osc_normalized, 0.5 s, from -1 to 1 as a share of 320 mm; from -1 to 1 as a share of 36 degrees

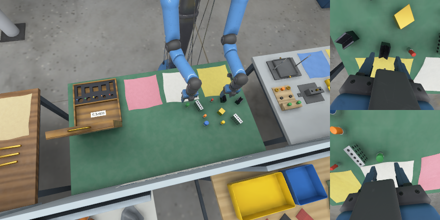R 550 -135 102, 0 -1 -100, 1 -100 1, 52. L 551 161 78, 0 0 -100, -15 -99 0, 58. Base. Camera 963 -443 1166, -32 13 -94, 19 98 7

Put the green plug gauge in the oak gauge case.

[0.045, 0.052, -0.058, 0.009, 0.006, -0.001, -0.04, 0.018, 0.009, -0.018, -0.001, 0.001, -0.030, -0.17, 0.000, 0.000, 0.000]
